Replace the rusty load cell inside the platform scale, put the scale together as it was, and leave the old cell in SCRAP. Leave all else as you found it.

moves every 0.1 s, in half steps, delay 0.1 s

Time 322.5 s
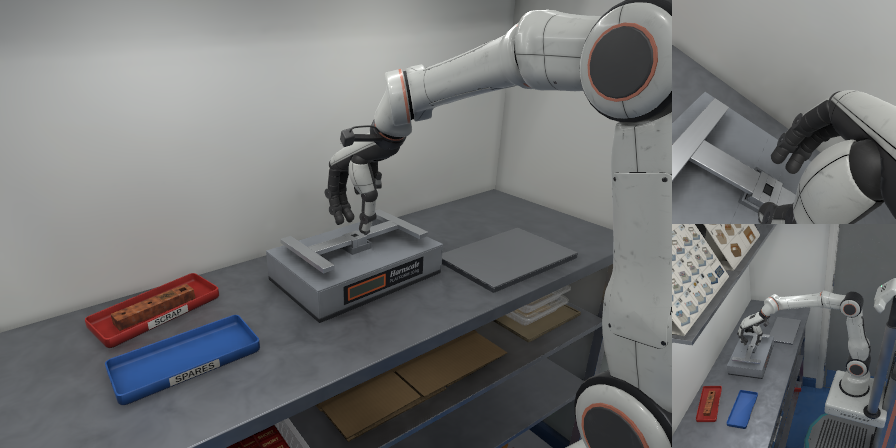C524 R505598481501600499445502583048t521532676i534601678m509601677r486557594l470556585e570511365

Rt500498500i500504500m500501500
Rt500481502i500525498m500514500r499500505l500499501
Rt499452497i499551490m500537496r497512536l501498517
Rt500432483i497566477m498565482r493558563l496524554
Rt500439472i496554473m497565473r490608547l489584557
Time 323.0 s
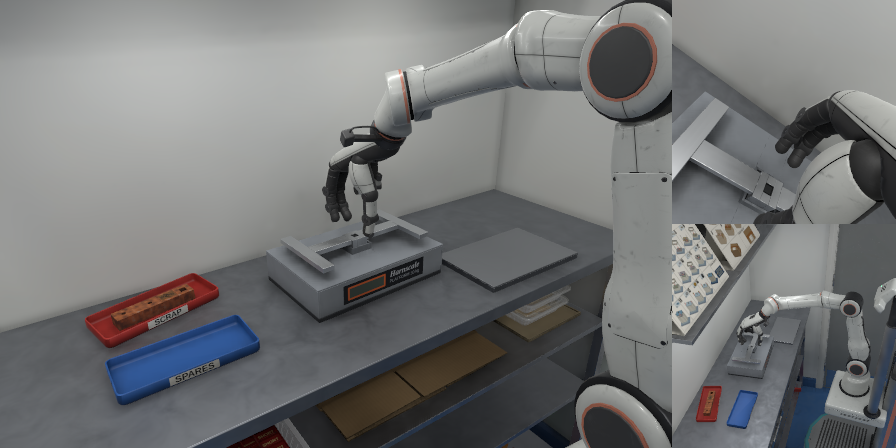C524 R505598481501600499445502583092t521510678i534628676m509618677r488558606l470554590e570511365

Rt497464477m497540479r496610510l483621510
Rt500487488i499513490m499518488r503561490l487592477
Rt501496495m500507495r506522490l497540470
Rm500504497r504510494l502511487
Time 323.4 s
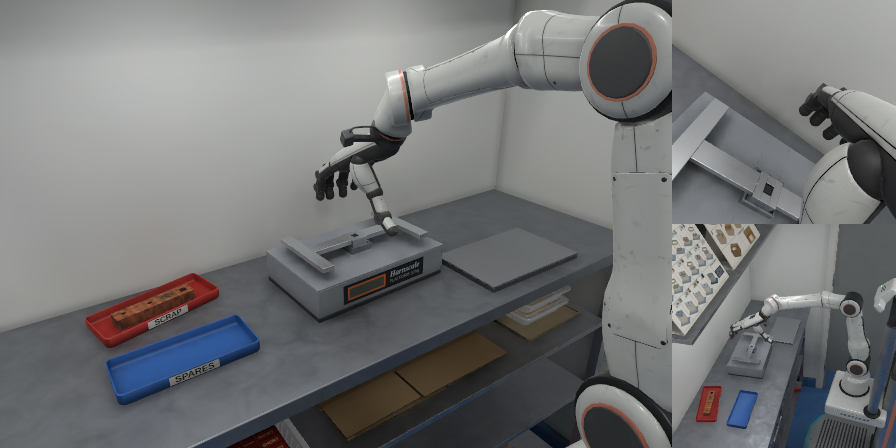C524 R505598481501600499445502583136t519449652i530681650m506680652r477671652l456659637e570511365

R508492500t501505502i500495505m500494506r502500503l506494507
R524482504t500510508i500489511m500488512r500491511l504492510
R548480508t500512511i500488512m500488512r500488512l503491511
R576490514t500512510i500488511m500490509r500494505l501495505
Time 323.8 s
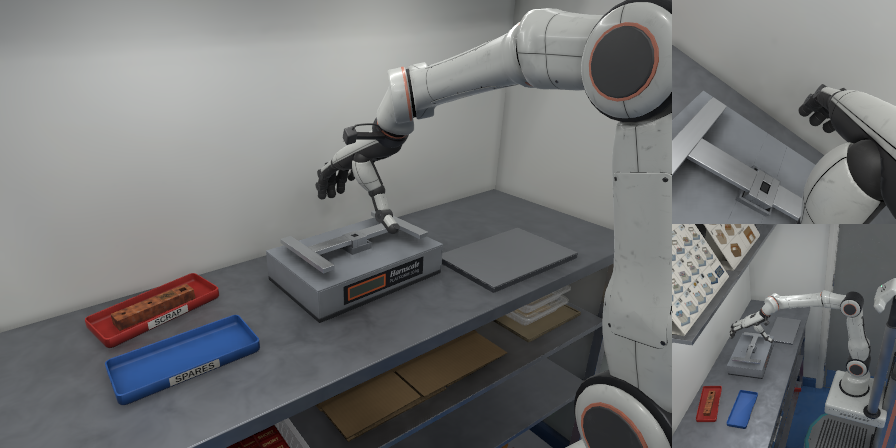C524 R507597481501600499445502583136t522452653i530679653m506678656r482678651l458672625e570511364

R593502517t500505505i500495505r500495504l501496504
R602512517499500501500i500496504
R600516518
R600516518500502500500t500501500l500499501
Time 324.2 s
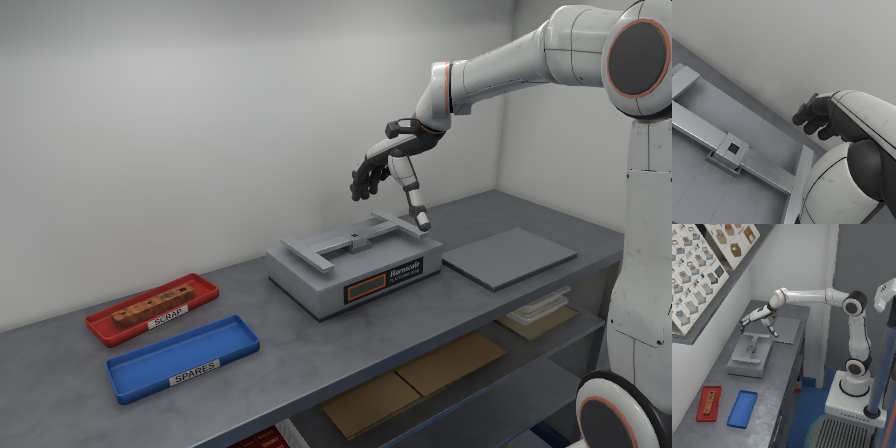C524 R525597485500600499445501583136t521462663i530669663m506669664r482670659l460666631e574511363

R600516518500502500500t500502501
R600516518t500499499i500499500
R599518520500500500500t500501500i500500499
R598516518
